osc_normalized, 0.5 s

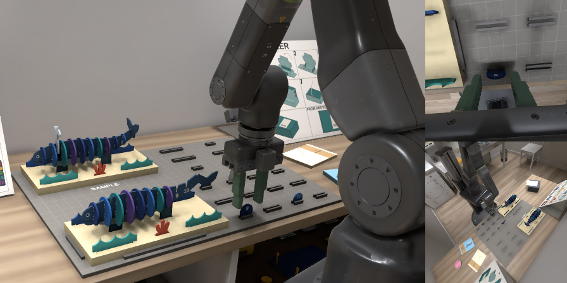R 393 -121 50, 0 0 -100, -16 -99 0, 41. Base. Camera -161 562 487, 65 -67 -35, -69 -72 9

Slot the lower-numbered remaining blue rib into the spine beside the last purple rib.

[0.000, -0.005, -0.118, 0.000, 0.000, 0.000, 0.26, 0.000, 0.000, 0.000]
